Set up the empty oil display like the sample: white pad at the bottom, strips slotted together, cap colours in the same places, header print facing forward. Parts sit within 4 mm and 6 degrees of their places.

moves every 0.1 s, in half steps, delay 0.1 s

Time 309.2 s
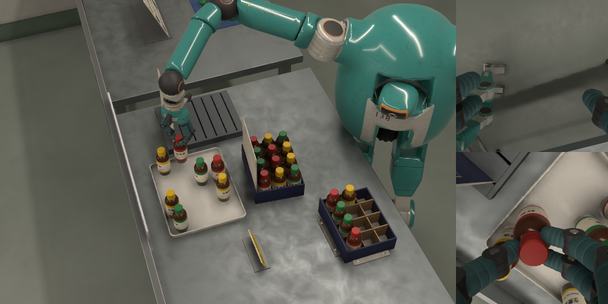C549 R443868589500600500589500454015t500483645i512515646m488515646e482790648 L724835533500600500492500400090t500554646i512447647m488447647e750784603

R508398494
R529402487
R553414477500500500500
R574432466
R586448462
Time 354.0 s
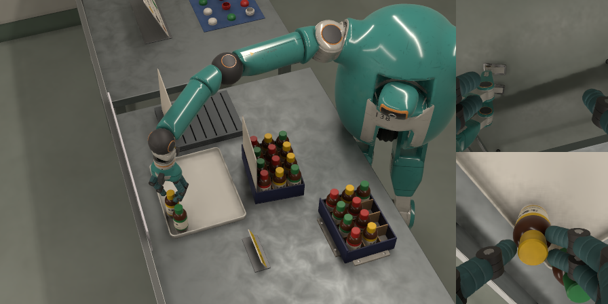C549 R439879541500600500595500470024t500478645i512519647m488520646e483810600 L724835533500600500492500400090t500554646i512447647m488447647e750784603

Rt500504501i500495500m500496501
Rt500499500i500500499m500496500
Ri500500499m500495500
Rt500502499i500498499m500499499
Rt500510497i500493498m500496498
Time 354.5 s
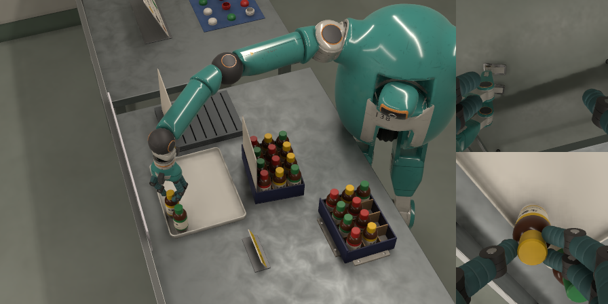C549 R439878541500600500595500470020t500479646i512517647m488515647e483810600 L724835533500600500492500400090t500554646i512447647m488447647e750784603

Rt500515495i500489497m500492497
R500488500m500491497
R500464500i500489497
R499438498t500512496i500489496
R499422498e505464502
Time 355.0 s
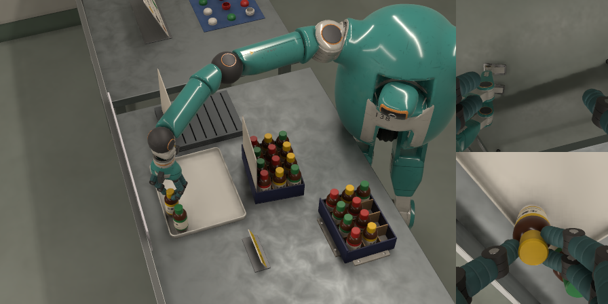C549 R438875541500600501595500470016t500482645i512516647m488515646e483809600 L724835533500600500492500400090t500554646i512447647m488447647e750784603

R504412498t500514495i500488495m500490496e507456501
R509400500t500515494i500486495m500489496
R532408498500502500500t500517493i500485494m500487495
R569432497
R598462497500502500500m500488495
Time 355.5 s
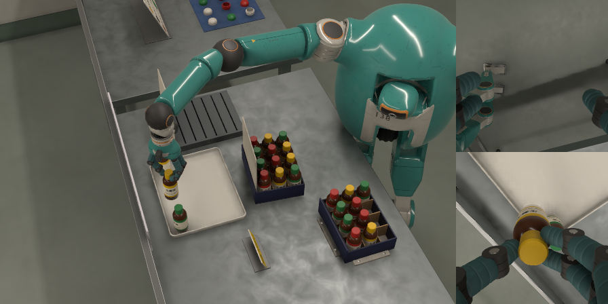C549 R442852541500600500595500470015t500482645i512515647m488514646e484798602 L724835533500600500492500400090t500554646i512447647m488447647e750784603

R608484496500504500500
R613496496499504498500
R615500495499504498500
R615500495499504498500e501486511
R615498495499504498500e503488501
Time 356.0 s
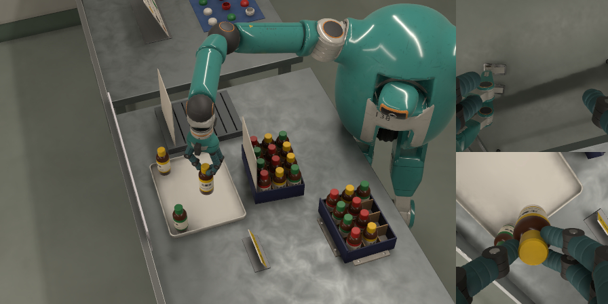C549 R470847540499600500594501467015t500482645i512515647m488514646e482793613 L724835533500600500492500400090t500554646i512447647m488447647e750784603

R615498495499504498500e504492494
R615498495499504498500e506494484
R615498495499504498500e509492476
R613500496501504497500
R613498496501504497500
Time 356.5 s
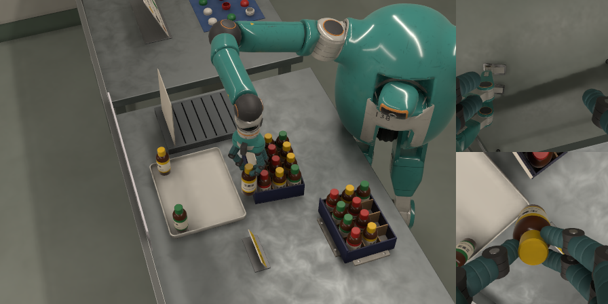C549 R500847538499600499593500464015t500482645i512515647m488514646e483790611 L724835533500600500492500400090t500554646i512447647m488447647e750784603

R613496496499504498500
R613498496500504500500
R613498496500504500500e530492440
R613498496499504498500e535490437
R613498496499504498500e539492436
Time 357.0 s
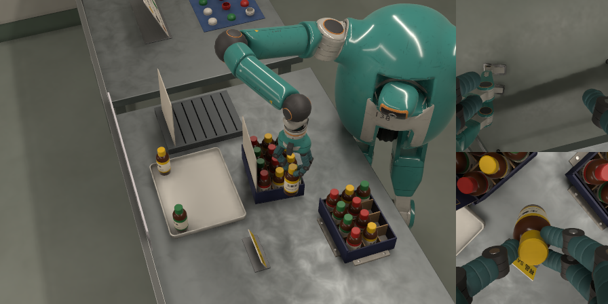C549 R531847537499600500592501460015t500482645i512515647m488514646e488789597 L724835533500600500492500400090t500554646i512447647m488447647e750784603

R615500495501504497500e544494433
R615498495501504497500e554494431
R613498496500504500500i500484493m500489496e560492430
R613500496500504500500e566494432
R613502496499504498500e573496435
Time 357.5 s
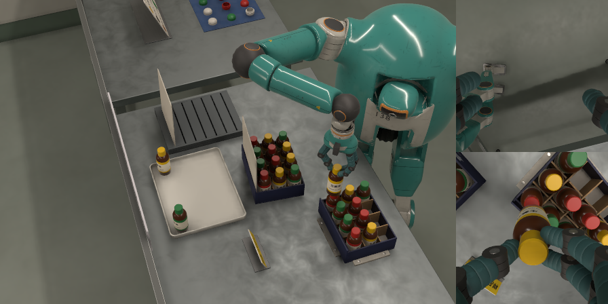C549 R561846535500600500590500457015t500482645i512515647m488514646e501787579 L724835533500600500492500400090t500554646i512447647m488447647e750784603

R612500494499504498500e579492441
R589526496
R550562499
R515576500
R501568502
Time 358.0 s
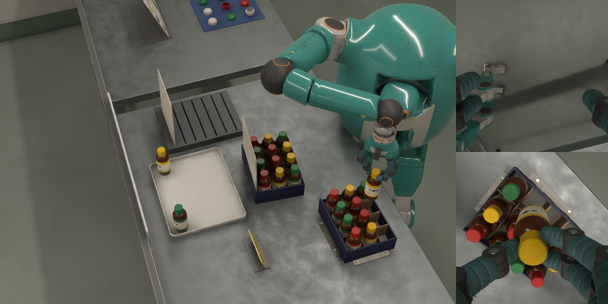C549 R586853534499600501589501454015t500482645i512515646m488514646e518789564 L724835533500600500492500400090t500554646i512447647m488447647e750784603

R499544503
R500518500
R500504500
hold
hold
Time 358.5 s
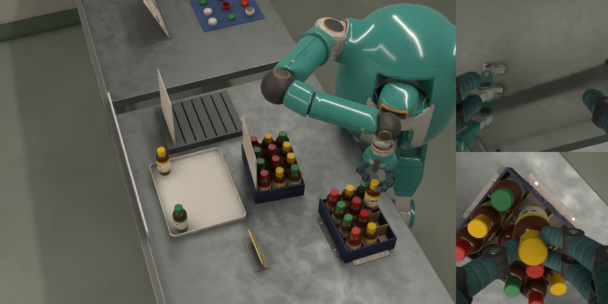C549 R586863534500600500589500454015t500482645i512515646m488514646e518795563 L724835533500600500492500400090t500554646i512447647m488447647e750784603

hold
R499508498502500499500
R498516496505500497500
R498524496
R499526498
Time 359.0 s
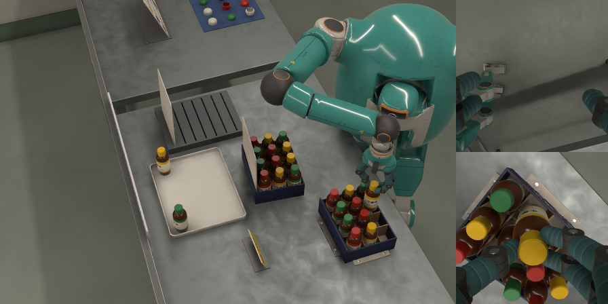C549 R586865534501600502589500454015t500482645i512515646m488514646e518796563 L724835533500600500492500400090t500554646i512447647m488447647e750784603

R500536500e502514495
R500544500e502518495
R500548500e502524495
R500542500e503522497
R500526500
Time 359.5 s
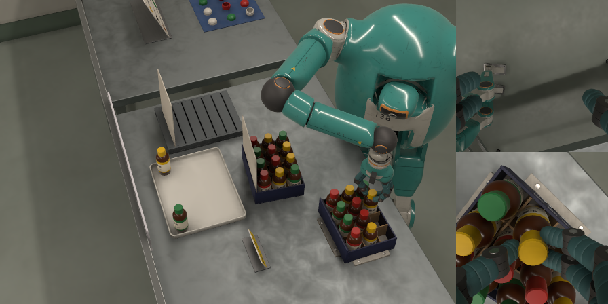C549 R585875534501600503589500454015t500482645i512515646m488514646e518801561 L724835533500600500492500400090t500554646i512447647m488447647e750784603

Rt500512495i500487495m500492497
R501502502t500504499i500496499m500497499
Rt500499500i500501500m500501500
R500502500t500498500i500502500m500502500
Rt500497500i500503500m500503500
Rt500496500i500504500m500504500
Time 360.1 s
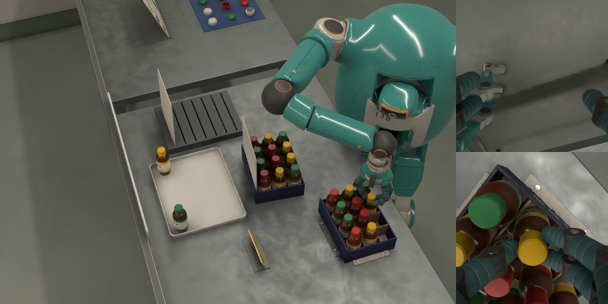C549 R586878534501600503589500454019t500480646i512516647m488516646e519803561 L724835533500600500492500400090t500554646i512447647m488447647e750784603

Rt500493500i500508500m500508500
Rt500496500
Ri500504500
hold
hold
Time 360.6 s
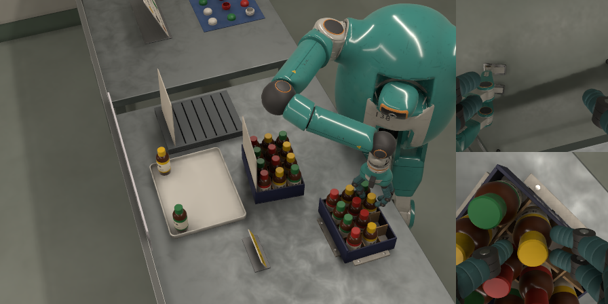C549 R586878534501600503589500454033t500474646i512524647m488524646e519803561 L724835533500600500492500400090t500554646i512447647m488447647e750784603

hold
R500478500
R498456501
R488442503
R472442506
R440452517
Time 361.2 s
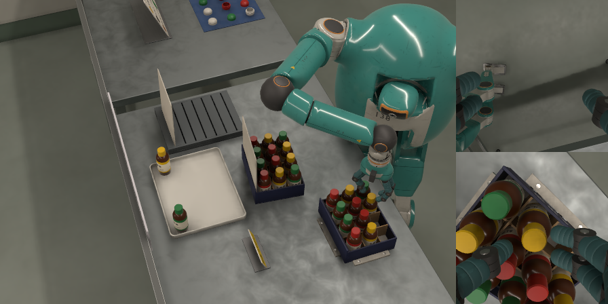C549 R585871534501600502589500454033t500474646i512524647m488524646e517799562 L724835533500600500492500400090t500554646i512447647m488447647e750784603

R411462528
R396468533e420474575
R396470533
R398470532
R398470532
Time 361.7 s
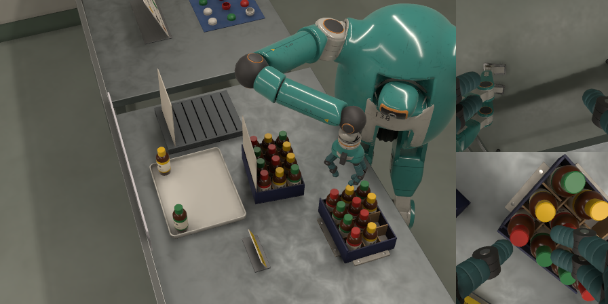C549 R562860541502600502589500454033t500474646i512524647m488524646e499792579 L724835533500600500492500400090t500554646i512447647m488447647e750784603

R398468532
R396470533501500502500
R396468533
R396468533
R395470531
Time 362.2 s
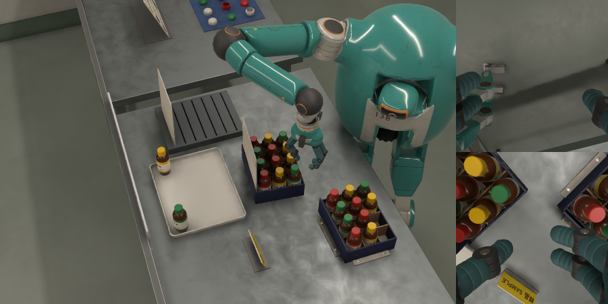C549 R535852550501600502589500455033t500474646i512524647m488524646e485789605 L724835533500600500492500400090t500554646i512447647m488447647e750784603

R395472531499502503500
R396474533
R396480533
R393490532
R393502532
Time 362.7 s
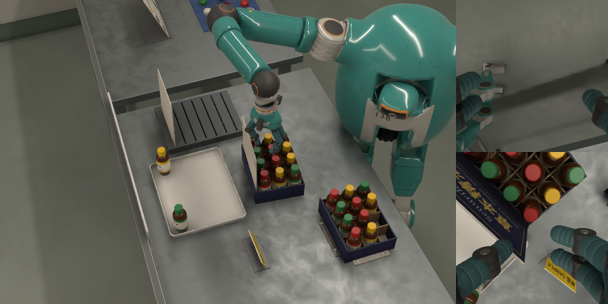C549 R507844559501600501589500454033t500474646i512524647m488524646e481788628 L724835533500600500492500400090t500554646i512447647m488447647e750784603

R394516534
R396528533
R396534533
R398534532
R398534532
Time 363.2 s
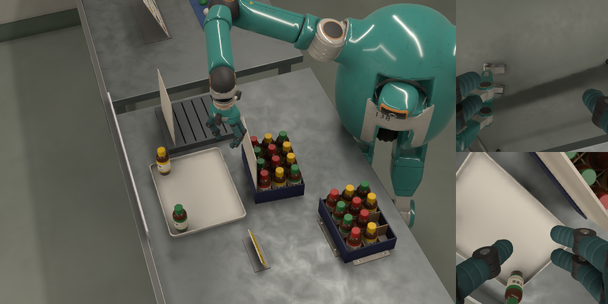C549 R479849568501600501589499454033t500474646i512524647m488524646e482787642 L724835533500600500492500400090t500554646i512447647m488447647e750784603

R398534532
R399534534
R399534534
R398534532
R400534531
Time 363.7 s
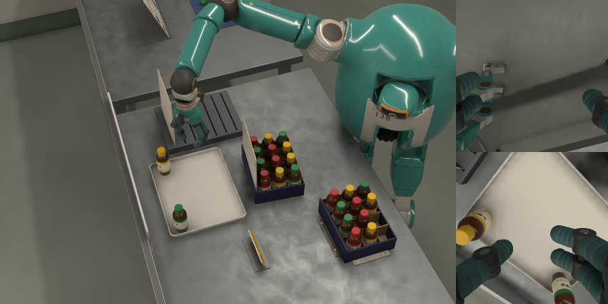C549 R451858577501600501589499454033t500474646i512524647m488524646e482788644 L724835533500600500492500400090t500554646i512447647m488447647e750784603

R406534530
R418536527
R450542516
R478544506
R496528502
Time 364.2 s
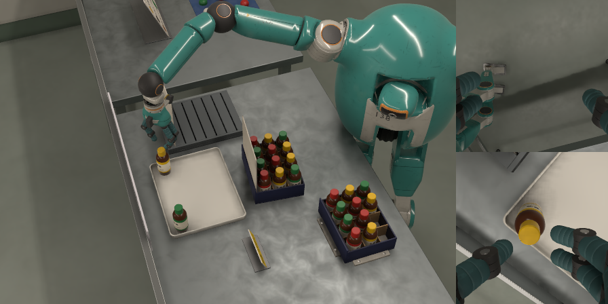C549 R429868584501600500589499454033t500474646i512524647m488524646e480793636 L724835533500600500492500400090t500554646i512447647m488447647e750784603

R500510500
hold
hold
R499506498
R498510496
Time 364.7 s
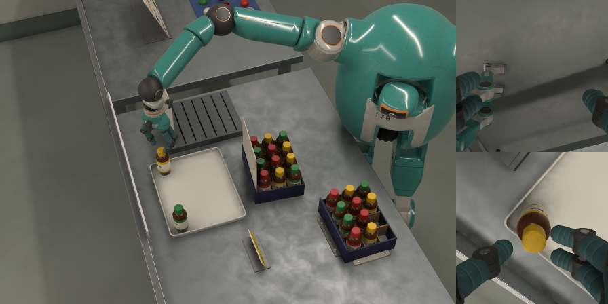C549 R429872585500600500589500454033t500474646i512524647m488524646e479794635 L724835533500600500492500400090t500554646i512447647m488447647e750784603

R500518496
R501522497
R500524500
R500522500
R500514500
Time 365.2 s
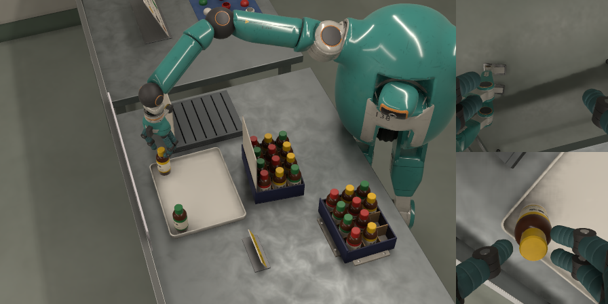C549 R428877584500600500589500454033t500474646i512524647m488524646e479795634 L724835533500600500492500400090t500554646i512447647m488447647e750784603

R500506500
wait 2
Rt500504500i500496500m500496500
Rt500505500i500495500m500495500
Rt500505500i500495500
Rt500505500i500495500m500495500
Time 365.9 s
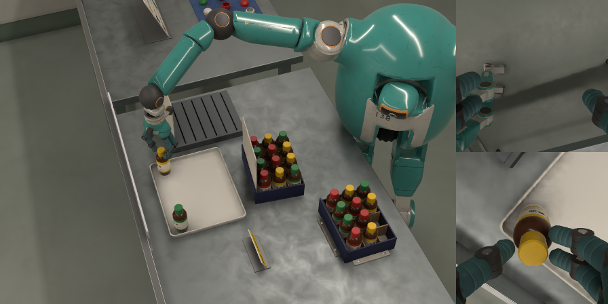C549 R428878584500600500589500454028t500477646i512522647m488522646e479796633 L724835533500600500492500400090t500554646i512447647m488447647e750784603

Rt500505500i500495500m500495500
Rt500505500i500495500m500495500
Rt500501500i500495500m500495500
Rt500504498i500497499m500497499
Rt500511495i500492497m500493497
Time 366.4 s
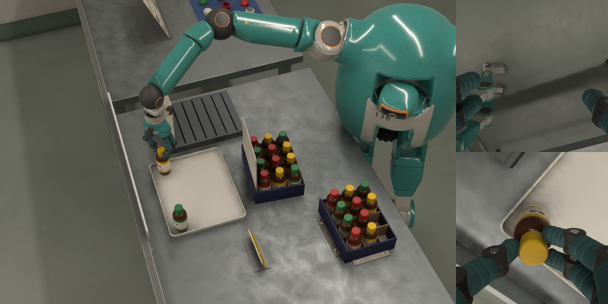C549 R428878584500600500589500454018t500481646i512516647m488517647e479796633 L724835533500600500492500400090t500554646i512447647m488447647e750784603

Rt500518492i500489495m500489495
R500496500t500518492i500488494m500488495
R500474500t500517493i500487495
R504452498
R520440491
